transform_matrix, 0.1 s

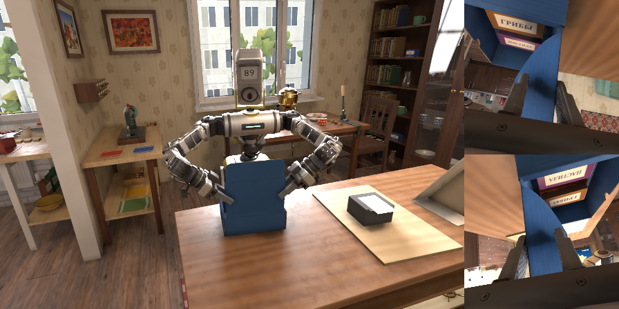R 572 -180 160, -2 76 -65, -100 -2 1, 36. L 568 10 160, 0 -76 -65, 100 1 -2, 35. Base. Camera 1389 -246 636, -93 10 -36, 12 99 -4
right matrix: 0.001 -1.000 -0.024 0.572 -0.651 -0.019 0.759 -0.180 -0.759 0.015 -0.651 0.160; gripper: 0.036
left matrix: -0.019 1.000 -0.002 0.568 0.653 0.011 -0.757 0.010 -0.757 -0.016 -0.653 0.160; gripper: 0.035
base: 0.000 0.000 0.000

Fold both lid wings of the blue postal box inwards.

right matrix: 0.000 -1.000 -0.023 0.567 -0.646 -0.017 0.763 -0.170 -0.764 0.015 -0.645 0.160; gripper: 0.000
left matrix: -0.024 1.000 0.005 0.564 0.643 0.019 -0.765 0.000 -0.765 -0.016 -0.644 0.160; gripper: 0.000
